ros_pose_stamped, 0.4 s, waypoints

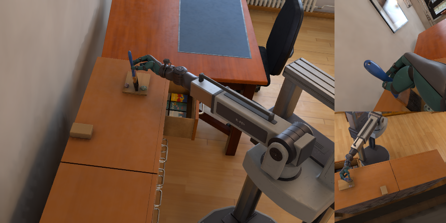R 183 -791 155, 83 -52 -18, -52 -85 4, 17, tips 15 27 125, 20 58 122, 4 59 122, -8 29 71, -17 31 62. Camera 1129 422 1360, -50 -51 -70, -76 64 9
pose: {position: {x: 0.1825, y: -0.7911, z: 0.1547}, orientation: {x: 0.742, y: -0.197, z: 0.612, w: 0.189}}
gripper: {position: 0.0169}
thumb: {thumb_x: 0.0150, thumb_y: 0.0267, thumb_z: 0.1245}
index: {index_x: 0.0204, index_y: 0.0580, index_z: 0.1218}
middle: {middle_x: 0.0036, middle_y: 0.0592, middle_z: 0.1222}
ring: {ring_x: -0.0081, ring_y: 0.0291, ring_z: 0.0706}
little: {little_x: -0.0169, little_y: 0.0307, little_z: 0.0620}

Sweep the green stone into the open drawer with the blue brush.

pose: {position: {x: 0.1830, y: -0.7918, z: 0.1588}, orientation: {x: 0.743, y: -0.197, z: 0.612, w: 0.188}}
gripper: {position: 0.0021}
thumb: {thumb_x: 0.0169, thumb_y: 0.0483, thumb_z: 0.1186}
index: {index_x: 0.0201, index_y: 0.0456, index_z: 0.1177}
middle: {middle_x: 0.0041, middle_y: 0.0511, middle_z: 0.1182}
ring: {ring_x: -0.0083, ring_y: 0.0290, ring_z: 0.0695}
little: {little_x: -0.0159, little_y: 0.0310, little_z: 0.0628}
